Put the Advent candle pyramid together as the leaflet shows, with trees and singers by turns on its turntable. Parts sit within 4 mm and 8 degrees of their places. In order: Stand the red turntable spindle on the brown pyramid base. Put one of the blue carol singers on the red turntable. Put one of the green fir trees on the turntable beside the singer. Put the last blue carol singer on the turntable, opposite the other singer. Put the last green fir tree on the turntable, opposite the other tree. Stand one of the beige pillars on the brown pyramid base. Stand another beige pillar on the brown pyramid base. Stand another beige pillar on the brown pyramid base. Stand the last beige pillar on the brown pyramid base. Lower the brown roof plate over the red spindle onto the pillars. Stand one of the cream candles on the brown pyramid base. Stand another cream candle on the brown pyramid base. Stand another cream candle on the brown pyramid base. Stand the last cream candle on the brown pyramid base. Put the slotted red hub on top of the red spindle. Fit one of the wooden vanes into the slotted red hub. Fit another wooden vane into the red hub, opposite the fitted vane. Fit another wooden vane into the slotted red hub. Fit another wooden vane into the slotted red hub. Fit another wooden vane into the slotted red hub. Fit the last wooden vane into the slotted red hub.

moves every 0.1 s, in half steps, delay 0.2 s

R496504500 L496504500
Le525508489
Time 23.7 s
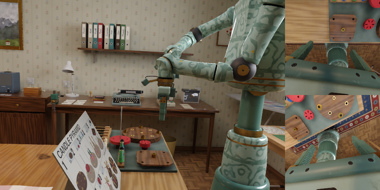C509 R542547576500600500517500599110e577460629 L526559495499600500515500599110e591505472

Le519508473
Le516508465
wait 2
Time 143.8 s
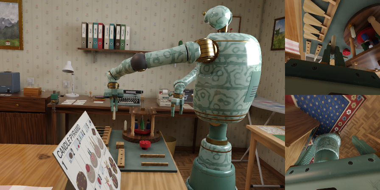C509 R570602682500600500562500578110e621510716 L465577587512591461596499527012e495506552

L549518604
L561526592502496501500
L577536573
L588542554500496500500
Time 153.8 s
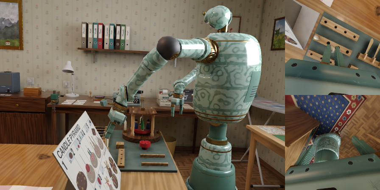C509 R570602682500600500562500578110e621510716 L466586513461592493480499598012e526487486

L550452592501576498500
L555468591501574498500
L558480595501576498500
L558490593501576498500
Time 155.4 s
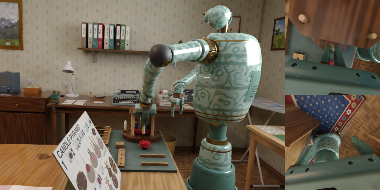C509 R570602682500600500562500578110e621510716 L507591570497592540600500507012e516496495

hold
hold
L494502499
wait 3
L496504500
L496510500498500499500
L496514500
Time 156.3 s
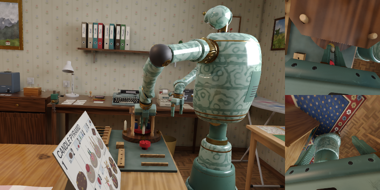C509 R570602682500600500562500578110e621510716 L507591570497592540600500507012e516496495

L496514500
L497512501
L497512501
L496514500
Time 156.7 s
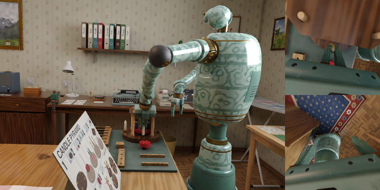C509 R570602682500600500562500578110e621510716 L507593570497592539600500507012e516498496

L494514499
L496514500
L497514501
L496514500
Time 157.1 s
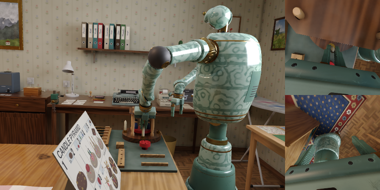C509 R570602682500600500562500578110e621510716 L507595570497592539600500507012e515499497

L496514500
L496512500
hold
hold
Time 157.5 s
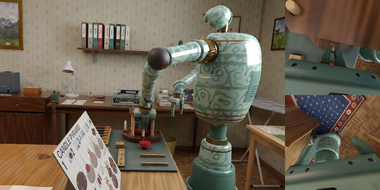C509 R570602682500600500562500578110e621510716 L507598570497592539600500507012e515500497

L496504500
L496502500498500499513
hold
L496502500500500500500
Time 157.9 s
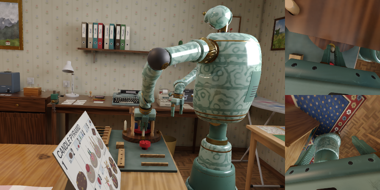C509 R570602682500600500562500578110e621510716 L507598570497592539600500507014e515500497

hold
L495500497
L496486489
L496470476
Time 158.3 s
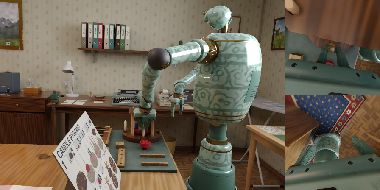C509 R570602682500600500562500578110e621510716 L507597570497592539600500507025e515500497

L495458458496500500500
L488454444489498499500
L477456426481498498500
L463462408473496496500e552446458
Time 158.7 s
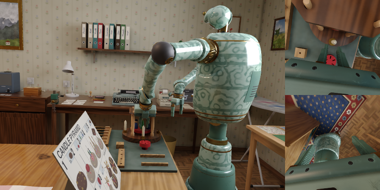C509 R570602682500600500562500578110e621510716 L506589561497593536600501508025e520491491

L447478396465494495500e544462467
L436490391461494493503
L429494390459494494500
L425496390456494495503
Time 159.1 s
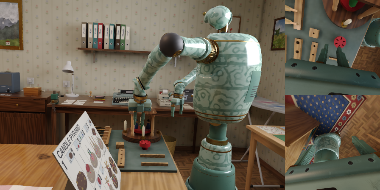C509 R570602682500600500562500578110e621510716 L497582540499599514599500511028e525485486

L425508395455494492500
L426520398457494493500
L426530398459494494500
L425536399460494495500
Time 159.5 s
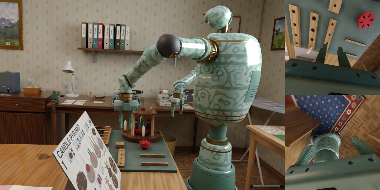C509 R570602682500600500562500578110e621510716 L481583517504599483599499516031e521488490

L429540406469496497500
L438538419478498496503
L453534441487498499500
L467526463
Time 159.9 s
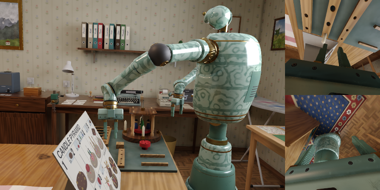C509 R570602682500600500562500578110e621510716 L467590497509592463598499519035e514498498

L481516480497500503500
hold
hold
hold
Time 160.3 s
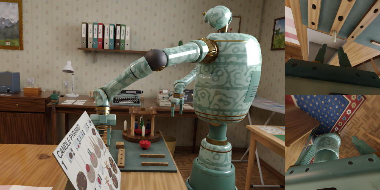C509 R570602682500600500562500578110e621510716 L463594492508592461598500520034e512501501

hold
hold
L497506501
hold
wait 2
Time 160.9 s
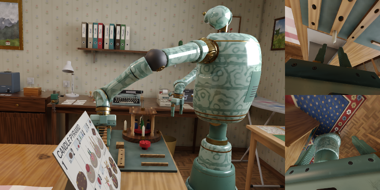C509 R570602682500600500562500578110e621510716 L464594492508591460598500520034e512501501

L497526501500500500496
L497548501500500500489
L497554501
L496548500
L496530500
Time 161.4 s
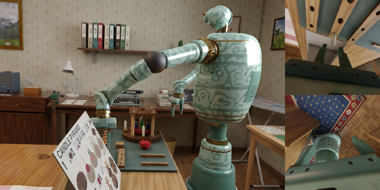C509 R570602682500600500562500578110e621510716 L464600492508592461598500520034e511506504

L496512500500502500476
hold
hold
hold
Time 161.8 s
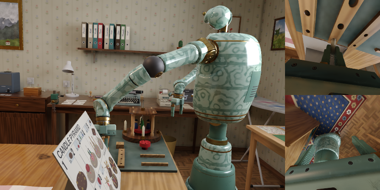C509 R570602682500600500562500578110e621510716 L464605492508592461598500519012e510508506

L496500500
L497488501
L497474503
L497468503
L499468502
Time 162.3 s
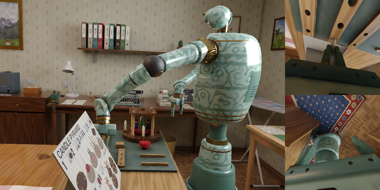C509 R570602682500600500562500578110e621510716 L464603492508591460598500519012e511506504

L509466509
L524466520
L552472540
L577480558
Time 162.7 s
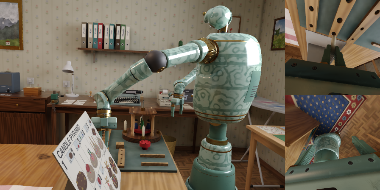C509 R570602682500600500562500578110e621510716 L466594493507592460598500519012e513500499

L592492569
L599500572
L603506572
L606510571
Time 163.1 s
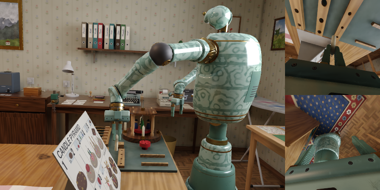C509 R570602682500600500562500578110e621510716 L482590505507592460598501519012e518494493

L604512570
L603512572
L604512575501508498500
L602510576501520498500
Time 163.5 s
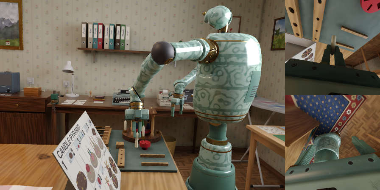C509 R570602682500600500562500578110e621510716 L505591520507592460598500519012e517495494

L592510578499538497500e478544534
L586508586499556497500
L570506596500568500500
L559504606500574500500
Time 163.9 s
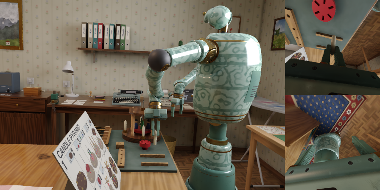C509 R570602682500600500562500578110e621510716 L527593536499591459600500498012e512507503

L534502617500576500500
L513500625500578500500
L491498630500578500500
L475498630500574500500
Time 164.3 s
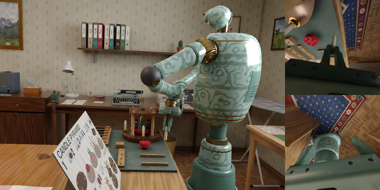C509 R570602682500600500562500578110e621510716 L537593556481591464588500452012e508522520

L466498621501564498500
L464498607501554498500
L468502580502538501500
L476506553502522501500
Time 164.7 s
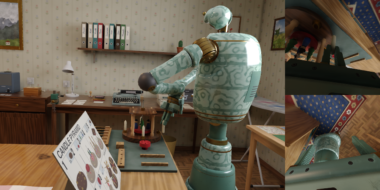C509 R570602682500600500562500578110e621510716 L534591583465591479550499414012e506529541

L486506526
L492506507
hold
L496506500500500500500
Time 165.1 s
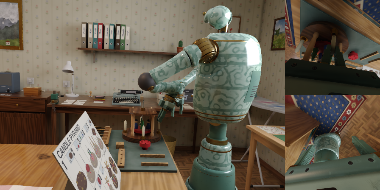C509 R570602682500600500562500578110e621510716 L530591595462591487533500405012e505529548

hold
hold
L496508500
L496512500
L496514500
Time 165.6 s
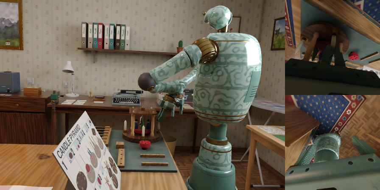C509 R570602682500600500562500578110e621510716 L529591595462591487532500405012e505529547

L497514501
L497514501
L497516501
L497516501
